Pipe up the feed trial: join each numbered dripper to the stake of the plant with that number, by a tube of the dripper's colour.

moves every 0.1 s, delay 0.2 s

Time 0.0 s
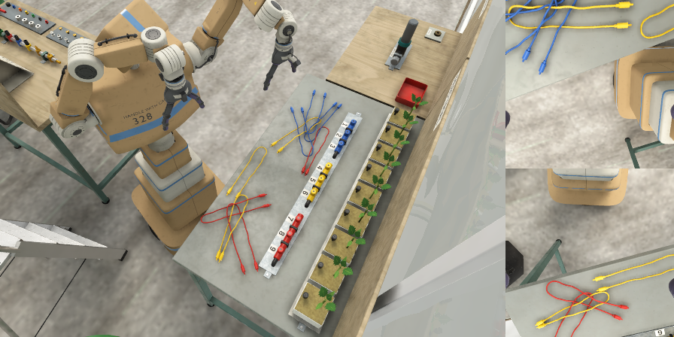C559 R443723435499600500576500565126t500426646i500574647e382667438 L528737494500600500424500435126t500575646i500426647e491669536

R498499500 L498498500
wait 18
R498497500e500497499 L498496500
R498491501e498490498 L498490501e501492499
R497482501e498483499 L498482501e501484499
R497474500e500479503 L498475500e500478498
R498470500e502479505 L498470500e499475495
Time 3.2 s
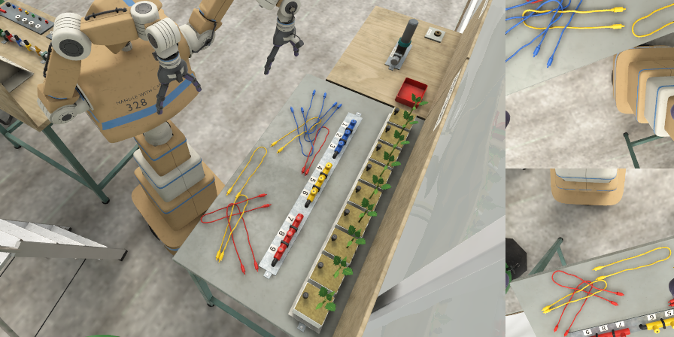C559 R443702435499600500576500565126t500426646i500574647e381647439 L528716494500600500424500435126t500575646i500426647e490649535

hold
hold
hold
hold
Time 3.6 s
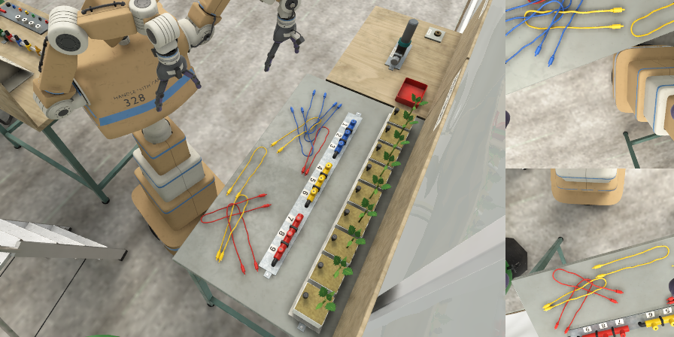C559 R443699435499600500576500565126t500426646i500574647e382643438 L528714494500600500424500435126t500575646i500426647e491645536

L498498501
L499498504500499499500
L501499510499497499500
L502500516498495499500
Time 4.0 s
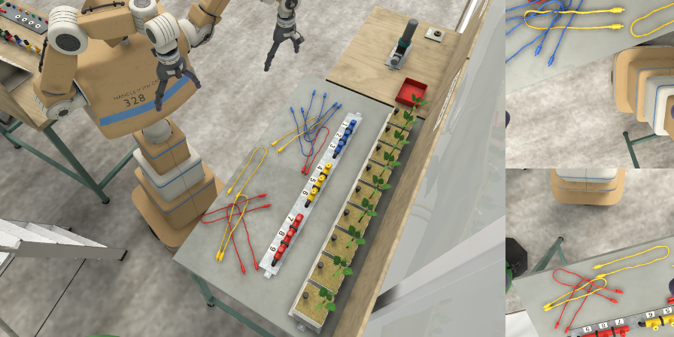C559 R443699435499600500576500565126t500426646i500574647e381643438 L528714495500600500424500435126t500575646i500426647e491645536

L503501522497494500500e499504519
L503503527497492500500e497505523
L503506531497491500500e497509528
L502510533496489500500e499513534
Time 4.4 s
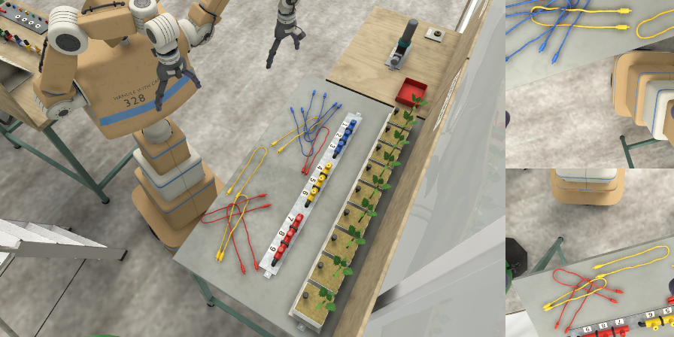C559 R443699435499600500576500565126t500426646i500574647e381643438 L529714500501600497428499431126t500575646i500426647e491647543

L500516534495489502500e499518537
L496522533493489503500e500523540
L493528529493489505500e501529539
L490533522492489506500e503535537
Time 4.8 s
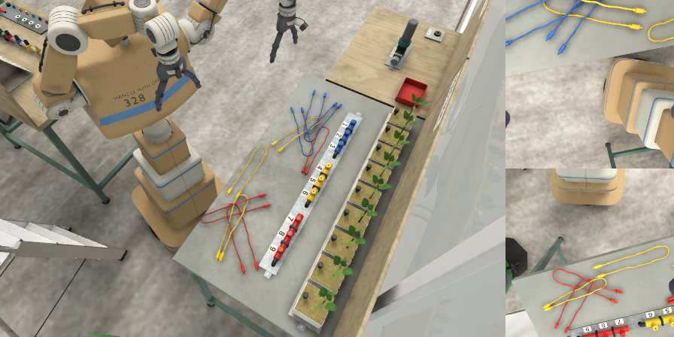C559 R443699435499600500576500565126t500426646i500574647e381643438 L531719513500600491439493421126t500575646i500426647e489652557

L487539513492491507500e505540533
L484542502491494508500e508544528
L481544491491496510500e513548522
L478543480491498510500e517551513
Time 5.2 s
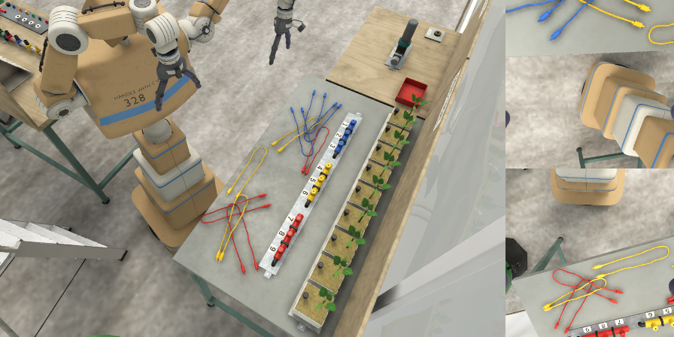C559 R443699435499600500576500565126t500426646i500574647e381643438 L528733522494598479452479415126t500575646i500426647e490666573

L477540469491499511500e521552504
L475537458492500512500e526551494
L475531451493501512500e529546481
L475526448496502511500e531539472
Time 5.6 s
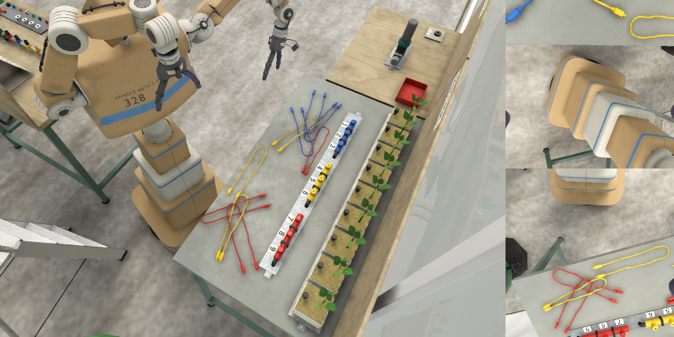C559 R443699435499600500576500565126t500426646i500574647e381643438 L519751515481592465460461417126t500575646i500426647e496687579

L474520447498504509500
Re503502502 L474515449501505506500e529519459
L476510453503506503500e526509456
L480505458506506498500e524497452
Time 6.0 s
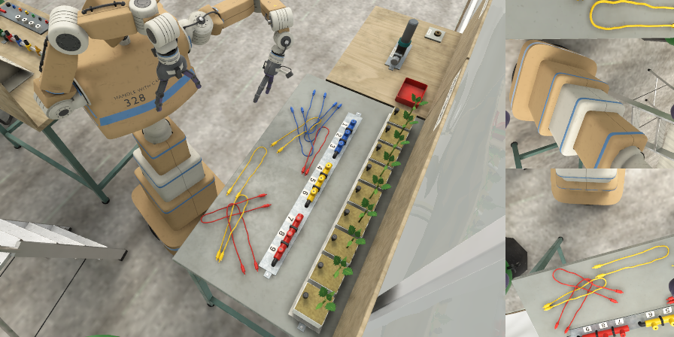C559 R443699435499600500576500565126t500426646i500574647e381643438 L509763493466585461464450421126t500575646i500426647e509703569

L483504466508506495500e520490452
L489502473509505492500e515480455
L495500479509503490500e510474460
L502498485509501488500e504471462
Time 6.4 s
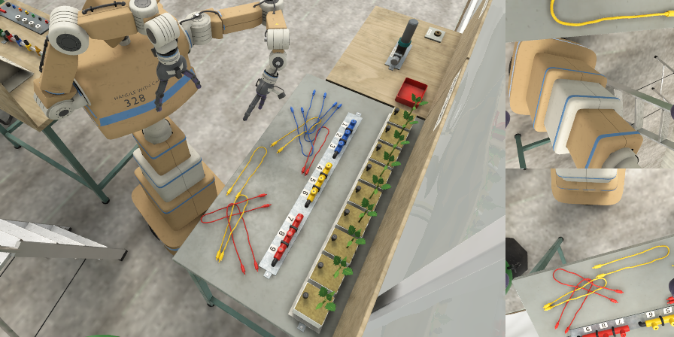C559 R443699435499600500576500565126t500426646i500574647e381643438 L501767476463588471458456421126t500575646i500426647e519704549

L507496491508500486500e500470469
L512495494508500486500e497468472
L514493497507499486500e495470477
L515491499506498486500e493472481
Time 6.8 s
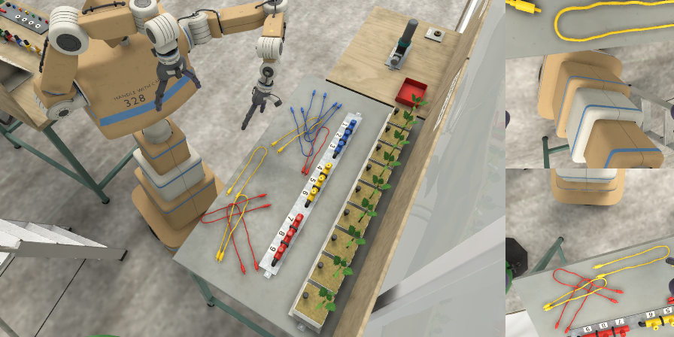C559 R443699435499600500576500565126t500426646i500574647e382643438 L502767469477596483450474418126t500575646i500426647e521692534

L515491500505497488500e493476485
L513491501504497490500e493481488
L510492501503498492500e494484492
L507494502502499494500e496490495
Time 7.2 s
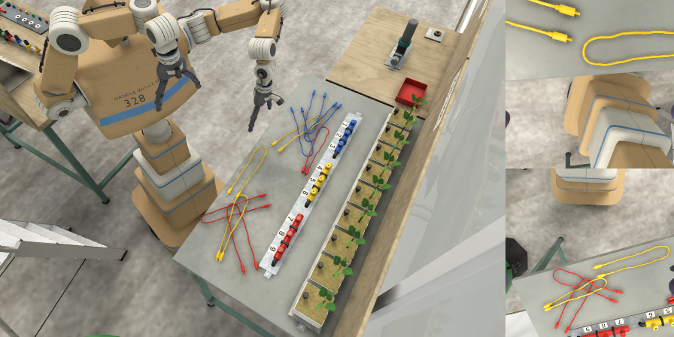C559 R443699435499600500576500565126t500426646i500574647e382643438 L510765469496600492449491415126t500575646i500426647e518680525

L503496501501499497500e498495497
hold
hold
hold
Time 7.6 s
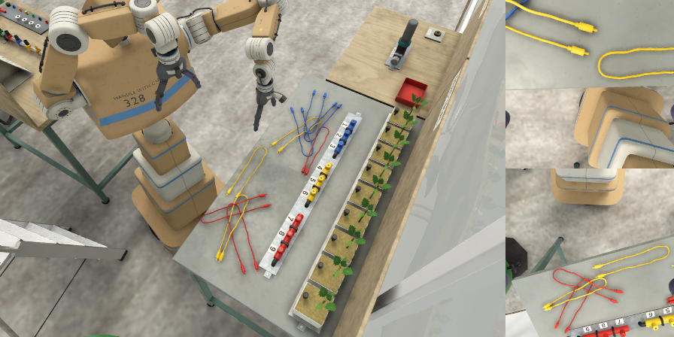C559 R443699435499600500576500565126t500426646i500574647e382643438 L514763469504600495450498413126t500575646i500426647e517676523

hold
L498498500
L497497500
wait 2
R497500500t500501500i500499500 L498498500500499499500t500499500i500501500
R495505496500503500500t500512500i500488500 L498498500499494500500t500488500i500512500
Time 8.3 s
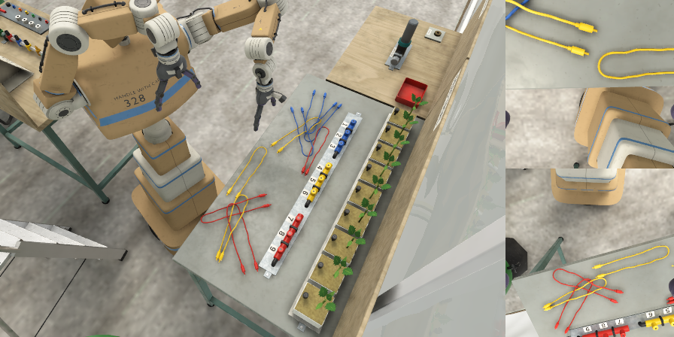C559 R443699435499600500576500565126t500426646i500574647e382643438 L513762469504600495450498413126t500575646i500426647e516675523

R492513492500506500500 L498498500499487500500
R486527484500512500500t500511499i500489499 L498499500499474501500t500489500i500511500
R480539476500518500500t500507499i500490499e494503442 L498499500499463502500t500493500i500511500
R476548469500522499500t500506500i500489500e493511431 L498498500498454502500t500494500i500511500
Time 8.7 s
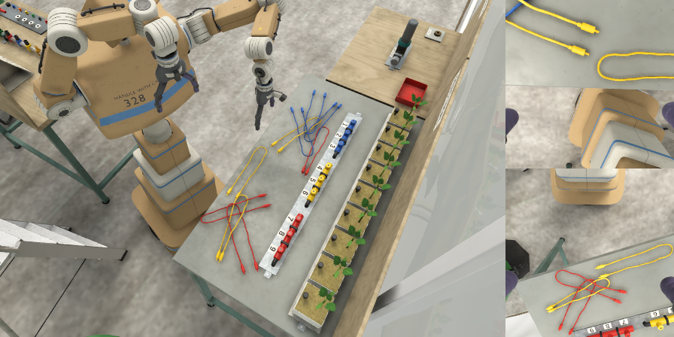C559 R443701434499600500578500563118t500433647i500567647e381642435 L513762469504600494455497411118t500568647i500433647e516676523

R475551468500524499500t500505500i500488500e493519433 L498498500498450502500t500495500i500511500
R474552468500524500500t500506500i500488498e494524441 L498498501498449502500t500494500i500511500
R474553469499525500500t500507500i500488494 L499499502498448503500t500493500i500511496
R475553469499524500500t500508500i500487489 L498499501498451502500t500492500i500511492e499496499
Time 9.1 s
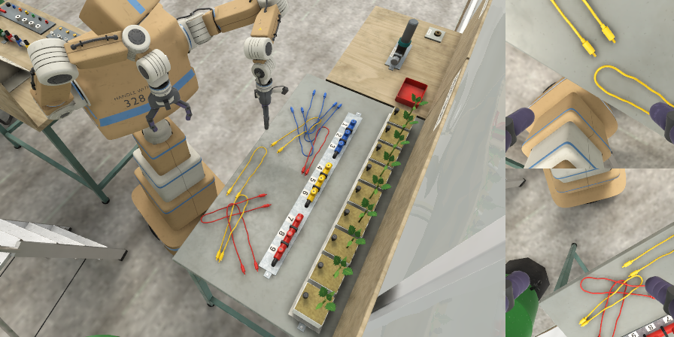C559 R435718424500600501591500541094t500443646i500554647e378646409 L513762469505600495508494400094t500557646i500446647e517677523

R475553468500524500500t500508500i500487486 L498498500498456502500t500492500i500513485
R474553466500525500500t500508497i500489490 L498497500499467501500t500492497i500511487e498495498
R474552468500524500500t500508493i500490494 L498498500499479501500t500492494i500511492
R474553468499524500500t500508490i500490498 Lt500492491i500510497
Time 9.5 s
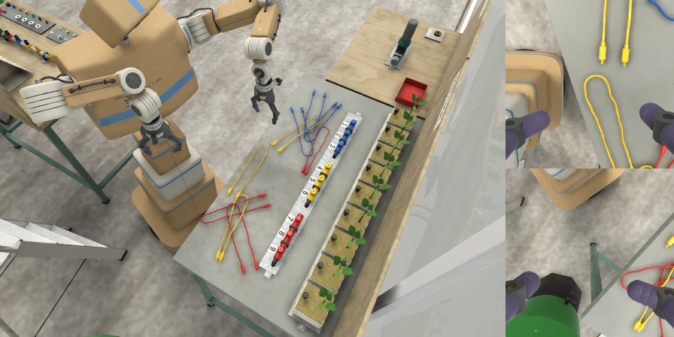C559 R425743409500600500600500503065t500453646i500535636e375658388 L513762469505600495576493435068t500548646i500463639e517676523

R475551469499524499500t500512487i500488499e487533473 L499499501500497500500t500490488i500512499
R476549470499523499500t500511491i500495500e486532477 Lt500490489i500506499
R478546472500521500500t500508494i500495500e486532480 Lt500491493i500505500
R483534479500515500500t500506498e489525486 Lt500494497i500504500
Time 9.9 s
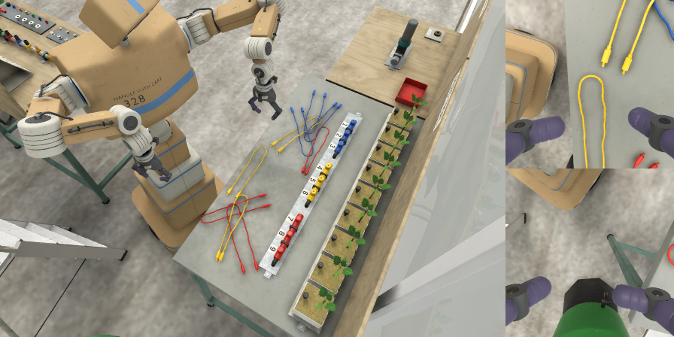C559 R415765395500600500595500469041t500465636i500522631e369672375 L513762469505600495587493451043t500536637i500476631e517676523

R489520487499510500500t500505499 Lt500495499
R495508495499505499500t500505500 Lt500495500
Rt500506500i500499500 Lt500493500
Lt500495500
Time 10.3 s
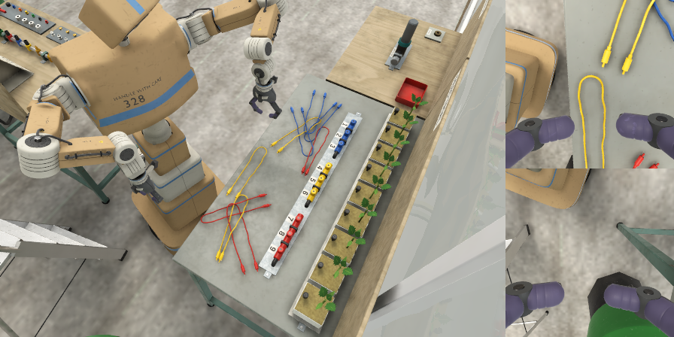C559 R408780386500600500585500448027t500474630i500518631e365682369 L513762469505600495587493451028t500527630i500482631e517676523

R499498500t500504500 Lt500496500
Rt500501499i500496498 Lt500501500i500501500 B500501501
Rt500502500i500500501 Lt500498498i500507497 B504507509
Rt500503498i500493497 Lt500498500i500501500 B511518523
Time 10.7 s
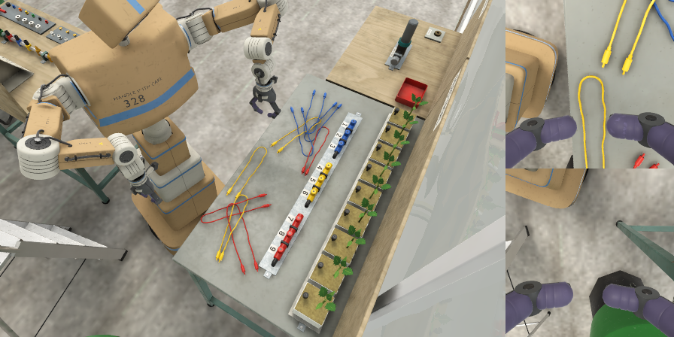C559 R408780386500600500585500447020t500480630i500517630e364683368 L513762469505600495587493451021t500520630i500483631e517676523

Rt500502501i500502501 Lt500495498i500505497 B519532539
Lt500498501i500497501 B524543552
Lt500500501i500497501 B527550561
B529553565
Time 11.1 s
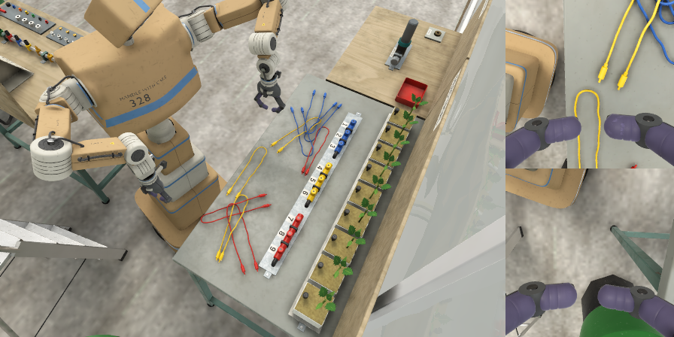C559 R420781387501600500588499452014t500483629i500513629e380683368 L520761477506600496589493456015t500518629i500486629e522676532

B528552563
B524545555
R496499500500500500500 B520536544
B513522527
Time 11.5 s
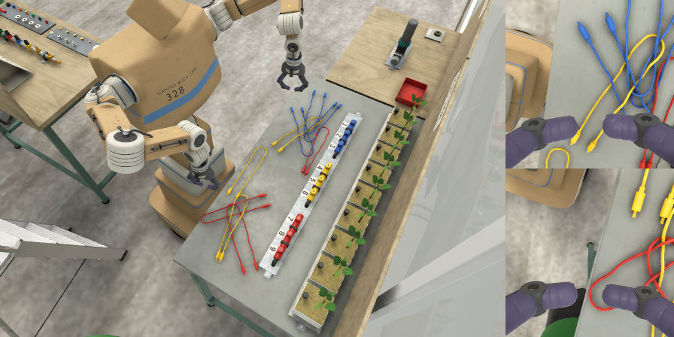C559 R462780400500600500595500468018t500483630i500517631e422683373 L544762507506600497596494472017t500518630i500484630e535676560

hold
hold
hold
hold
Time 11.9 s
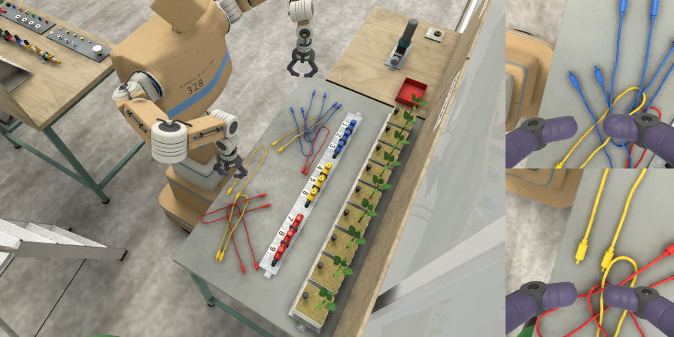C559 R480780410500600500597500477018t500483630i500517631e444683379 L553762523506600497598494481017t500518630i500483630e539676574

hold
hold
R499499500
hold
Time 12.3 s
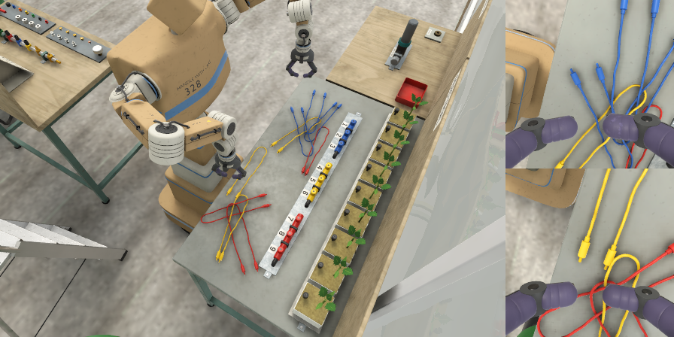C559 R480780409500600500597500476018t500483630i500517631e444683379 L553762522506600497598493481018t500518630i500483630e539676574

hold
hold
R499507501
R499516503
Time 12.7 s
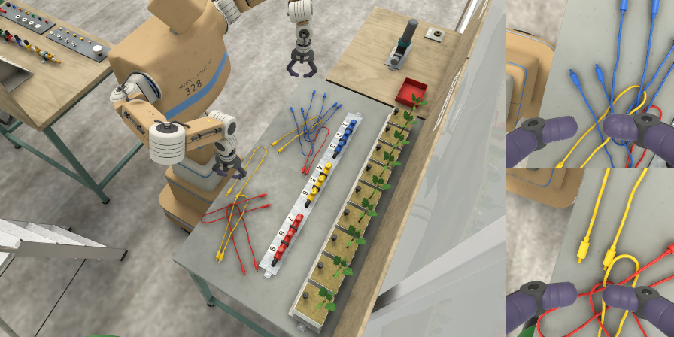C559 R479780409500600500597500476018t500483630i500517631e444683379 L553762522506600497598493481018t500518630i500483630e539676574

R498530505500501500500
R498540506
R498546506e512541501
R498544505e508542500
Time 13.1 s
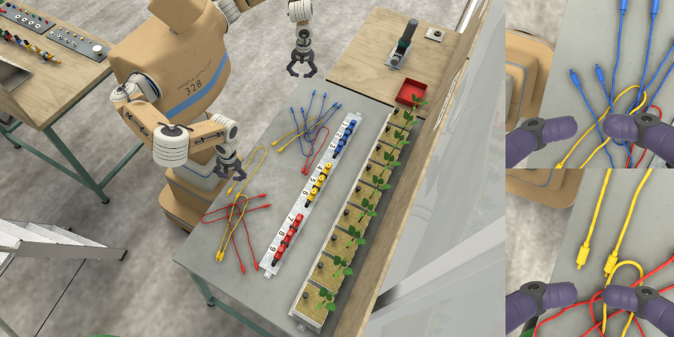C559 R480787410500600500597500476018t500483630i500517631e446688379 L553762522506600497598493481018t500518630i500483630e539676574

R498536504500501499500e504537500 Le501501499
R498523502e501527500
R498510501e500515500
hold
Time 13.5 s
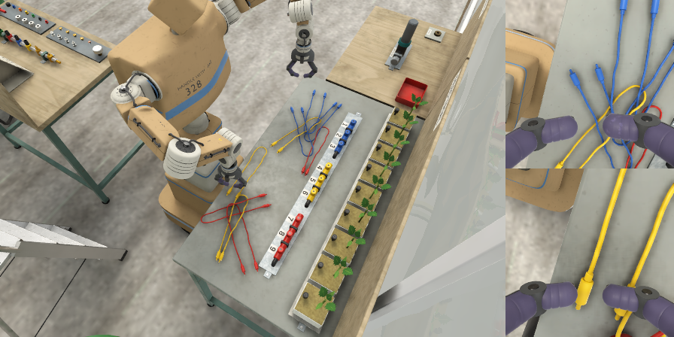C559 R479805412500600500597500475018t500483630i500517631e450704380 L553762522506600497598493481018t500518630i500483630e539676574

hold
hold
hold
hold
hold
